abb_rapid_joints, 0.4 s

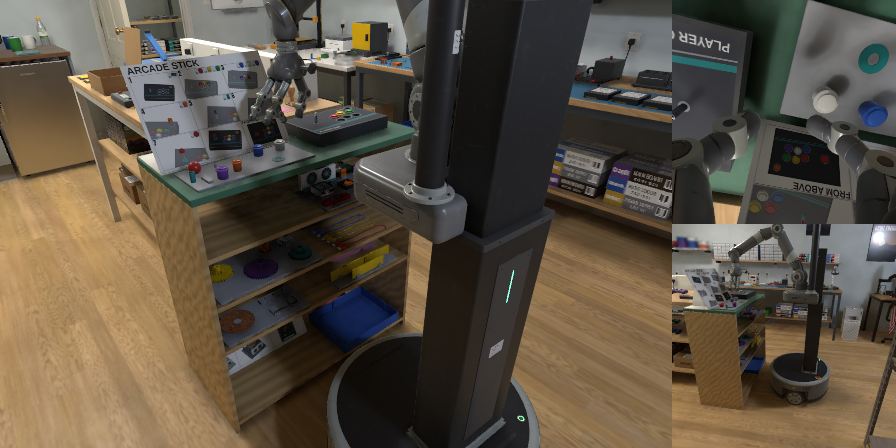R joints 11 25 22 99 -29 68 -110, 601 57 987, 0 0 -100, -27 96 0, 42, tips 0 -34 176, 30 125 157, 0 32 178, -30 125 157. Torso joints 718. Base. Camera -544 697 1335, 72 -50 -49, -58 -82 -2
MoveAbsJ [11.1,25.0,21.6,98.9,-29.3,68.3,-110.0], vmax, fine, tool0;
g_MoveTo 42.4;
Set_thumb [0.0,-33.9,175.9];
Set_index [30.3,124.8,156.9];
Set_middle [0.0,31.8,178.0];
Set_ring [-30.3,124.5,156.8];
Set_torso [718.0];
Set_base [0.0,0.0,0.0];

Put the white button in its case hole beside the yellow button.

MoveAbsJ [7.2,27.2,23.8,101.6,-30.5,63.3,-109.3], vmax, fine, tool0;
g_MoveTo 42.7;
Set_thumb [0.0,-33.2,175.8];
Set_index [30.3,124.2,156.8];
Set_middle [0.0,31.9,177.9];
Set_ring [-30.3,124.0,157.4];
Set_base [0.1,0.0,0.0];
